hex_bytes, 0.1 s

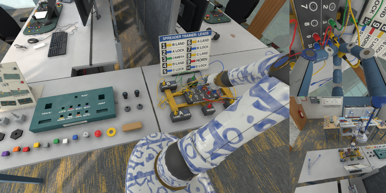R 389 606 534, 11 80 60, 15 -61 78, 6, tips 0 -7 145, 11 5 146, -12 6 145. Base. Camera 1585, 0 81 58, 100 0 0

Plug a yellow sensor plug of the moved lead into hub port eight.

7F879288D7DB7F87FCFFF800800800800800800800800800800800800
